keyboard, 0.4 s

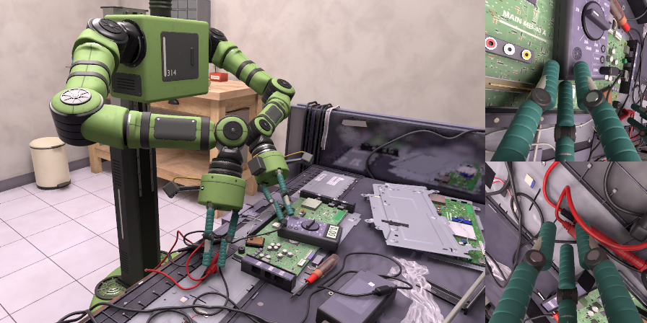R -39 364 513, -10 85 -52, -57 37 73, 21. L 114 360 685, 30 61 -73, 24 -79 -56, 16. Camera 419, 1 33 94, 100 -4 0

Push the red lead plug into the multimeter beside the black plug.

R> d7 f2 s3 x6 L> x7
